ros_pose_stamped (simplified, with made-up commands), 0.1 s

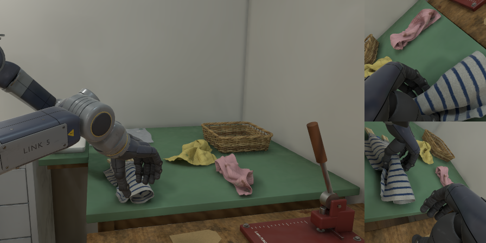R 456 -157 88, 14 16 -98, 64 74 21, 39, tips 14 20 124, 21 74 126, 4 74 126, -12 75 122, -27 77 109. L 481 37 33, 7 0 -100, -100 0 -7, 38, tips 15 -19 125, 21 -71 126, 3 -74 127, -12 -72 121, -28 -67 109. Base. Camera 372 -865 385, 25 94 -21, 97 -26 2
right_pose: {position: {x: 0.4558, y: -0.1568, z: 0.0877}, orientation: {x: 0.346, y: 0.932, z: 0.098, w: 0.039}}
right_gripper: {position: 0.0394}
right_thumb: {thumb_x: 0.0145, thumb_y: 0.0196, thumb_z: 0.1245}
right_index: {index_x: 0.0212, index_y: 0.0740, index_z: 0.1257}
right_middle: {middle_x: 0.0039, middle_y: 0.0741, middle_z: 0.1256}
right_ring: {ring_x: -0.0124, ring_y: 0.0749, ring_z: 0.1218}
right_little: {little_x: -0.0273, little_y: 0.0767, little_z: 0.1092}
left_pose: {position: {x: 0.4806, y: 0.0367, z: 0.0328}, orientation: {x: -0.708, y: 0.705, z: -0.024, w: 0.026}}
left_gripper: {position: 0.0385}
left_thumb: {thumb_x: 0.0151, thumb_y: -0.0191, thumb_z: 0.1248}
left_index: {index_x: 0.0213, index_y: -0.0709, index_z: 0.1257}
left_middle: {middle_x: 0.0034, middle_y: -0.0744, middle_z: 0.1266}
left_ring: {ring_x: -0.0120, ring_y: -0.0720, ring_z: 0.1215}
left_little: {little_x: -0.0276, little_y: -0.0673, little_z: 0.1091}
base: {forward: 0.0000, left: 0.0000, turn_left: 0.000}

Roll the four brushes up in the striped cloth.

right_pose: {position: {x: 0.4559, y: -0.1568, z: 0.0877}, orientation: {x: 0.346, y: 0.932, z: 0.099, w: 0.038}}
right_gripper: {position: 0.0399}
right_thumb: {thumb_x: 0.0146, thumb_y: 0.0193, thumb_z: 0.1245}
right_index: {index_x: 0.0211, index_y: 0.0740, index_z: 0.1257}
right_middle: {middle_x: 0.0039, middle_y: 0.0745, middle_z: 0.1258}
right_little: {little_x: -0.0270, little_y: 0.0771, little_z: 0.1091}
left_pose: {position: {x: 0.4807, y: 0.0371, z: 0.0262}, orientation: {x: -0.705, y: 0.709, z: -0.001, w: 0.003}}
left_gripper: {position: 0.0235}
left_thumb: {thumb_x: 0.0152, thumb_y: -0.0234, thumb_z: 0.1244}
left_index: {index_x: 0.0212, index_y: -0.0708, index_z: 0.1258}
left_middle: {middle_x: 0.0036, middle_y: -0.0692, middle_z: 0.1252}
left_ring: {ring_x: -0.0120, ring_y: -0.0720, ring_z: 0.1214}
left_little: {little_x: -0.0276, little_y: -0.0672, little_z: 0.1090}
